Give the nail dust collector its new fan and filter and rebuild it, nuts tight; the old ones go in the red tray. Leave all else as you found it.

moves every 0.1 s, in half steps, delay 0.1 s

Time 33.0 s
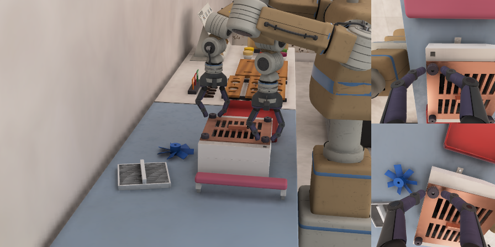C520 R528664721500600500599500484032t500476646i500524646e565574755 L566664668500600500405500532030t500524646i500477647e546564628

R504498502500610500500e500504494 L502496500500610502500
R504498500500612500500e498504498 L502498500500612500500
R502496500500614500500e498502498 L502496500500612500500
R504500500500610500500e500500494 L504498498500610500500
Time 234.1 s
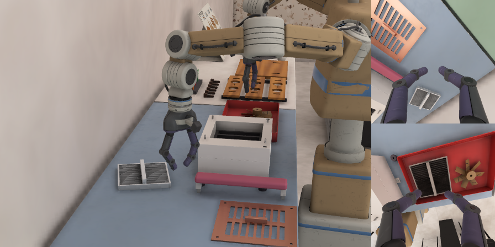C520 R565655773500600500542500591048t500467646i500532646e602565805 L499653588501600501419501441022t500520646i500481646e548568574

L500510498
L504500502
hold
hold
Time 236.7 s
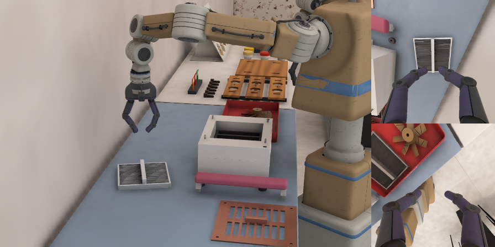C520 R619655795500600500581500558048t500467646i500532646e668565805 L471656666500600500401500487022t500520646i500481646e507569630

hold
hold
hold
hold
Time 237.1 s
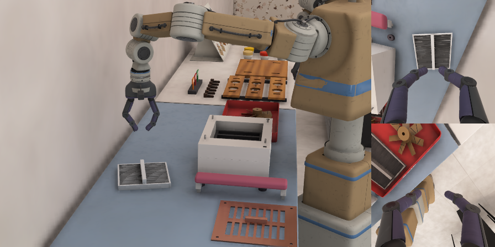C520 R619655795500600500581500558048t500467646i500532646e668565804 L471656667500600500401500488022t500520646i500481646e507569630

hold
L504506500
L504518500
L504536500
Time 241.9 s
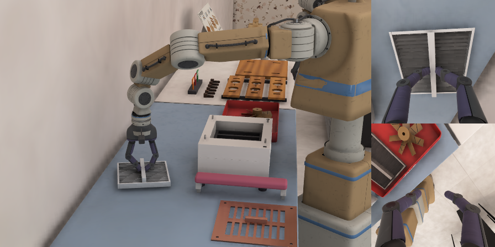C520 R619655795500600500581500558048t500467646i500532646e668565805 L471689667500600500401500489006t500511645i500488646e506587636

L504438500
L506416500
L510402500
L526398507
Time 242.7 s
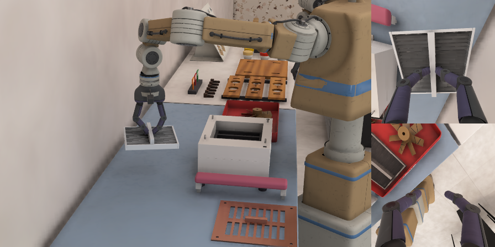C520 R619655795500600500581500558048t500467646i500532646e668565804 L481656670499600500402499483006t500511645i500488646e508568626

L600480535500448500500e503474512
L602490535500442500500e503480528
L602496535500442500500e500488536
L606496537500440500500e503480552
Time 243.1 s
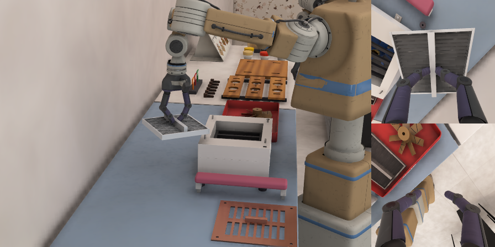C520 R619656795500600500581500558048t500467646i500532646e668565805 L502652678497600499415497447006t500511645i500488646e508564630

L604496537500442500500e505478562
L602498535500442500500e507486568
L604498535502440500500e510490577
L602498535502442500500e516492583
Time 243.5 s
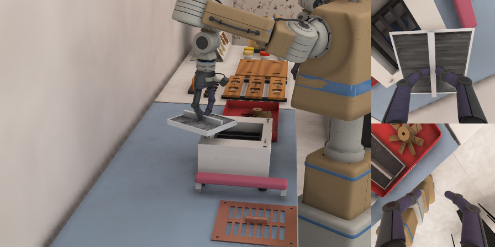C520 R619655795500600500581500558048t500467646i500532646e668565804 L524652686496600498446496416006t500511645i500488646e510560644

L602500535502444500500e524494591
L593510531500456500500e524504587
L573518524500472500500e524512575
L543522512502486498500e516516545
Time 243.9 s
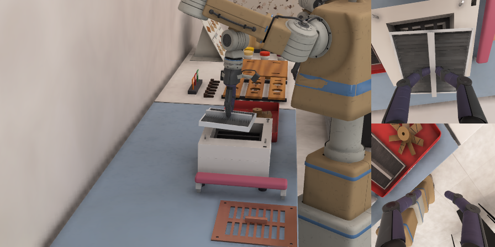C520 R620656795500600500581500558048t500467646i500532646e668565804 L544654694495600497479496402006t500511645i500488646e516560663

L516520503e503518516
L500512496
L498502496500500500500
hold
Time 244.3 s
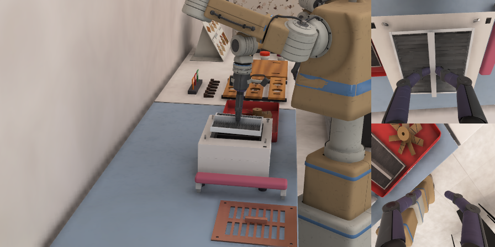C520 R620655795500600500581500558048t500467646i500532646e668565804 L547658695496600498483497402006t500511645i500488646e516562666

hold
hold
hold
hold
L500500496
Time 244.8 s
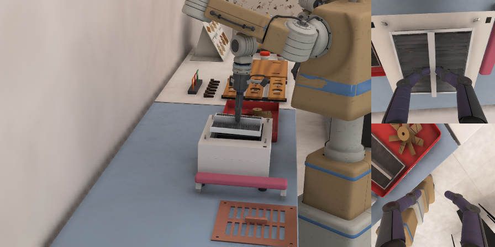C520 R620655795500600500581500558048t500467646i500532646e668565804 L547658695495600497483497402006t500511645i500488646e516562666

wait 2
L500496498
hold
L500498498
L502502496502500500500
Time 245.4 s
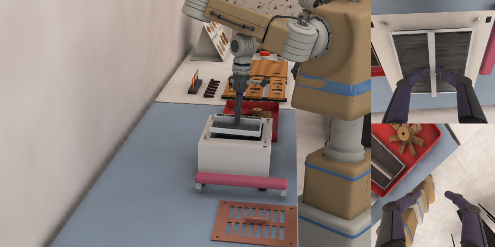C520 R620655795500600500581500558048t500467646i500532646e668565804 L547658695495600497483497402006t500511645i500488646e516562665

L504506496
L502508498
L502508498
L504504500
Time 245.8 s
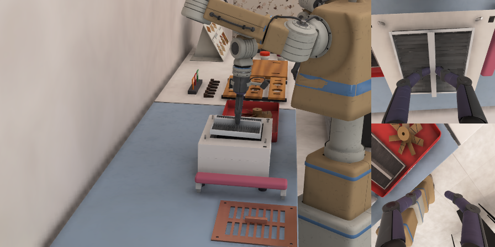C520 R620655795500600500581500558048t500467646i500532646e668565804 L547660695496600498483497402006t500511645i500488646e515564666

L506502500
L504504500502500500500
L500506498504500496500
L498506496504500494500
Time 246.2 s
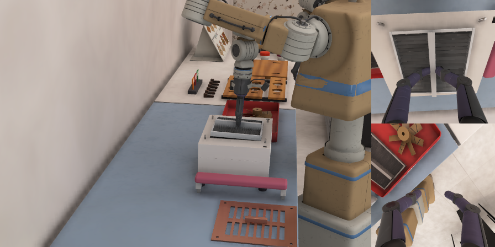C520 R620655795500600500581500558048t500467646i500532646e668565804 L548662695497600499483499402006t500511645i500489646e515565666

L496506496504500494500
L498502496
hold
hold
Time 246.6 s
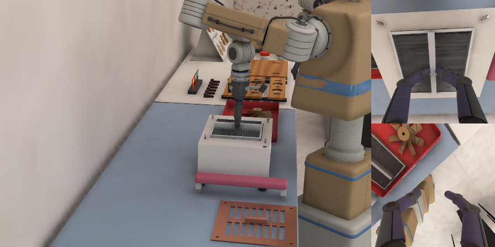C520 R620655795500600500581500558048t500467646i500532646e668565804 L547663695499600501483501402006t500511645i500489646e513567663

hold
hold
L502508498
L502518498
L500520498
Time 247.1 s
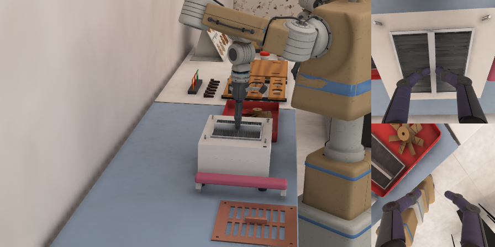C520 R620655795500600500581500558048t500467646i500532646e668565804 L547665695499600501483501402006t500511645i500489646e513569664

L500520496
L500516496
L502512498t500489495i500517492
Lt500496499i500506498
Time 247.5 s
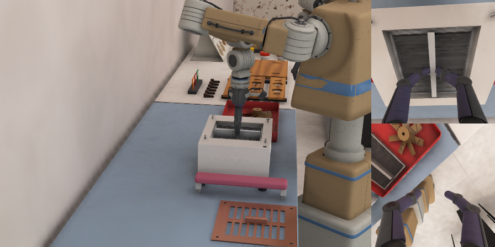C520 R620655795500600500581500558048t500467646i500532646e668565804 L547669694499600501483501402006t500511645i500489646e513572664

Lt500501500i500499500
Lt500503500i500497500
L500498498t500505500i500495500
Lt500506500i500494500
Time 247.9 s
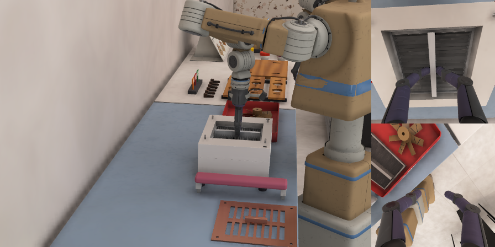C520 R620655795500600500581500558048t500467646i500532646e668565804 L547669695499600501483501402012t500515646i500486646e513572664

hold
hold
hold
hold
L502494498
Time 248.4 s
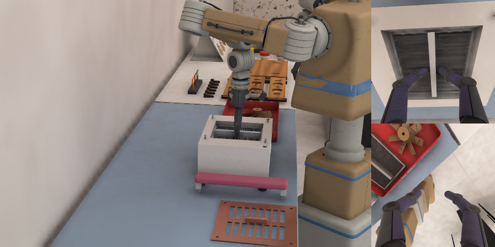C520 R620655795500600500581500558048t500467646i500532646e668565804 L547669695499600501483501402022t500519646i500481646e513572664

L502488498
L500478498
L498468494500502500500
L487454479500510500500
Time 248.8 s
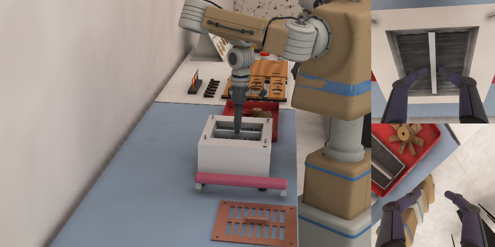C520 R620656795500600500581500558048t500467646i500532646e668565804 L547664694499600501481501402022t500519646i500481646e513569663

L472444465500520500500
L452452448500528500500e482466413
L437468435498536500500e481482397
L433480429498538500500e485498389
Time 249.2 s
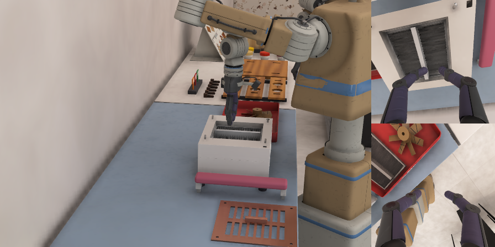C520 R620655795500600500581500558048t500467646i500532646e668564805 L537656684499600501463501407022t500519646i500481646e509563645

L434484425498538500500e493506388
L438484423498538500500e501510390
L442486423498536500500
L451494428498530502500
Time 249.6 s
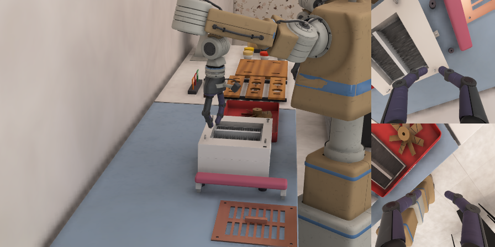C520 R619655795500600500581500558048t500467646i500532646e668564805 L523653668501600501438501421022t500519646i500481646e510565619

L461502436498524502500
L478510461498514502500
L491516482
hold
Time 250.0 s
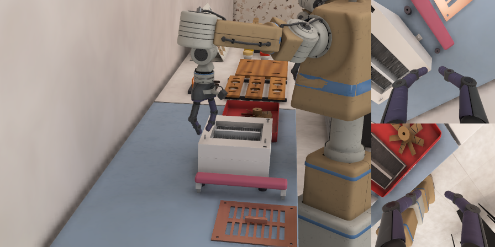C520 R619655795500600500581500558048t500467646i500532646e668564805 L518655658500600500430501429022t500519646i500481646e512570608

L502502500
hold
hold
hold
hold
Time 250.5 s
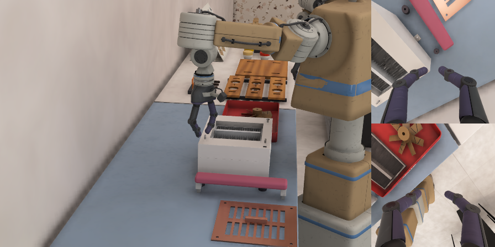C520 R619655795500600500581500558048t500467646i500532646e668564805 L517656658500600500430500429022t500519646i500481646e512570609

L502496500
L504496502
hold
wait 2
B500500503
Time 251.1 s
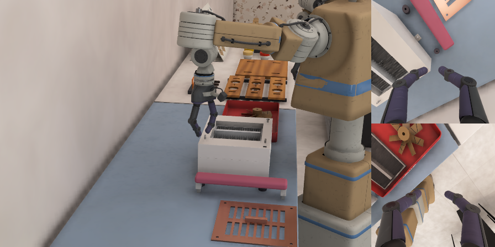C520 R619655795500600500581500558048t500467646i500532646e668564805 L518656659500600500430500429022t500519646i500481646e512570609

B500500512
B500500525
B499500538
B499500550
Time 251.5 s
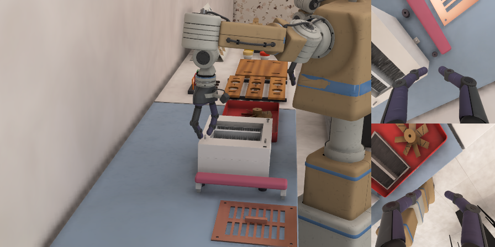C520 R611656794500600500577500564048t500467646i500532646e659564807 L520656650500600500435500424022t500519646i500481646e517570600

B499501558
B499501567
B499500571
B498500575
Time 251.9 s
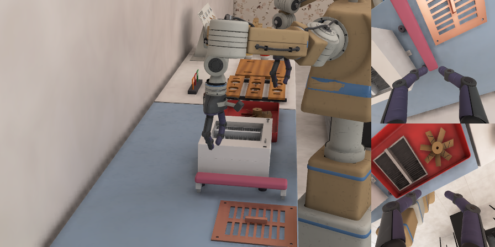C520 R590655787500600500563500578048t500467646i500532646e634564809 L528656628500600500451500413022t500519646i500481646e535570579

B498501573
B499501570
B499500568
B499500560
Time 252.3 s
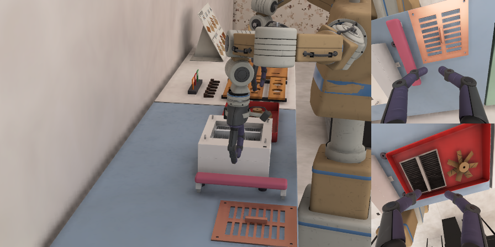C520 R568655774500600500545500589048t500467646i500532646e606564806 L542656606500600500471500404022t500519646i500481646e560570560

B499500549
B499500537
B500500525
B500500512
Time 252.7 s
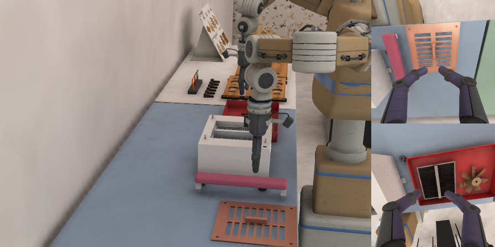C520 R558655766500600500534500594048t500467646i500532646e592564801 L552656596500600500483500401022t500519646i500481646e575570552

hold
hold
L504506502 B500500500
L502520502
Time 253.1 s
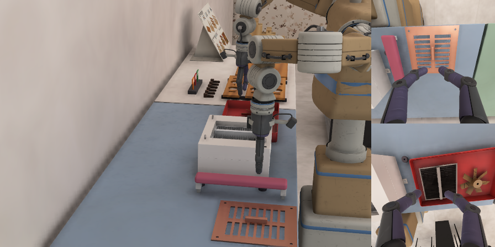C520 R557655765500600500533500594048t500467646i500532646e591564801 L552656596500600500484500401022t500519646i500481646e575570552

L500542500
L502562502
L502576504
L502586502
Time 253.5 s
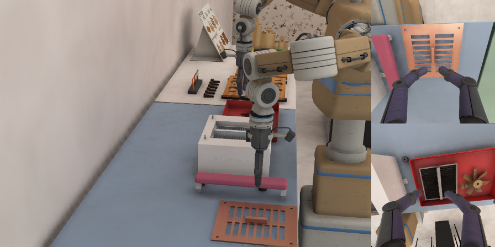C520 R557655765500600500533500594048t500467646i500532646e591564801 L552670596501600500484500401022t500519646i500481646e572576554

L502582502500502502500
L502570502
L502550502e492536508
L502526502e498526504
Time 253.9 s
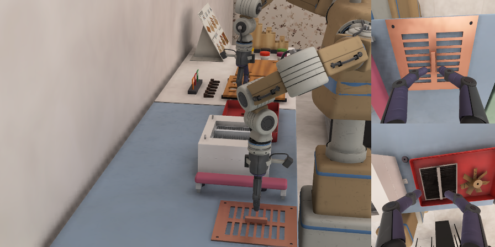C520 R557655765500600500533500594048t500467646i500532646e591564801 L552685596500600499483500402022t500519646i500481646e568584556

L502510500
hold
hold
hold
hold
